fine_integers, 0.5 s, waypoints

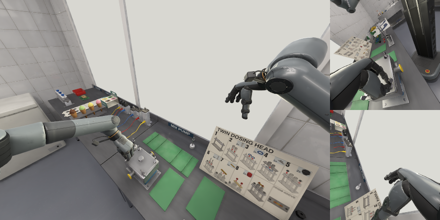R 530 -276 483, 0 0 -100, 100 0 0, 96, tips 17 -13 122, 29 106 123, 6 107 125, -18 107 121. L 514 235 139, 0 0 -100, 34 94 0, 0, tips 18 -38 122, 24 -56 123, 6 -44 70, -13 -41 61. Base. Camera 138 3 719, 84 3 -55, 4 -100 0
52991,-27556,48262,22212,22215,7,9600,1684,-1270,12193,2906,10596,12350,560,10700,12461,-1797,10679,12108,51357,23525,13885,-5468,-30885,-26,0,1838,-3804,12170,2431,-5562,12291,560,-4403,7017,-1324,-4052,6150,0,0,0

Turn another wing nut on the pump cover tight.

53065,-27517,48243,22215,22217,2,9600,1682,-1267,12195,2905,10594,12350,560,10697,12462,-1797,10676,12109,51166,23372,13680,-15746,-27153,45,0,1680,-3584,12282,2442,-5893,12431,560,-4408,6934,-1328,-4153,6061,2,0,2
